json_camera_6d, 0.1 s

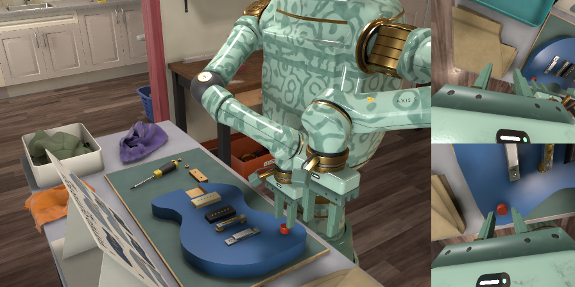R 175 190 1047, 3 90 44, -51 -37 78, 35. L 191 143 756, 3 90 44, -59 -34 73, 46. Base. Camera 733, -3 -90 -44
{"right": {"position": [0.175, 0.190, 1.047], "rotation": [-0.862, 0.247, -0.443, -0.507, -0.367, 0.780], "gripper": 0.035}, "left": {"position": [0.191, 0.143, 0.756], "rotation": [-0.809, 0.283, -0.515, -0.586, -0.341, 0.735], "gripper": 0.046}, "base": [0.000, 0.000, 0.000]}

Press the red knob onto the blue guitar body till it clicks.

{"right": {"position": [0.162, 0.155, 1.039], "rotation": [-0.862, 0.248, -0.443, -0.507, -0.368, 0.779], "gripper": 0.035}, "left": {"position": [0.191, 0.143, 0.756], "rotation": [-0.809, 0.283, -0.515, -0.587, -0.341, 0.735], "gripper": 0.046}, "base": [0.000, 0.000, 0.000]}
